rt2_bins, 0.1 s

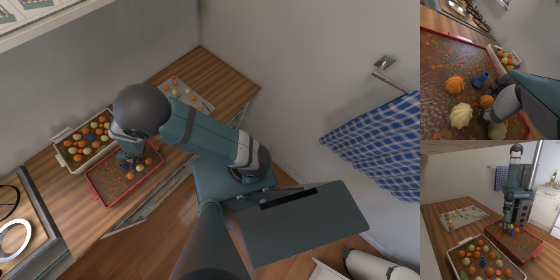R 266 516 50, -1 2 -100, 42 91 2, 37, tips 15 21 125, 21 72 125, 4 72 125. Base. Camera -6 159 790, 35 -9 -93, -25 -97 0

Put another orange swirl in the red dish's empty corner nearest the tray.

0 128 128 128 128 128 128 151 128 128 128 128 128 128 128 128 128 128 128 128
